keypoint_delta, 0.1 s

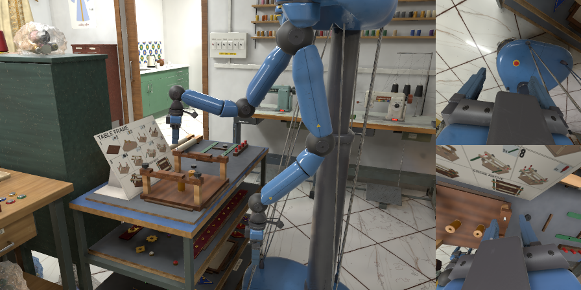R -203 461 1534, -8 100 6, -4 -6 100, 46. L 151 814 1131, 0 100 0, 15 0 99, 94. Base. Camera 1436, 0 30 95, 100 0 0

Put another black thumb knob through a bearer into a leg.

R505503558493499504503498504 L500500500 B500500500
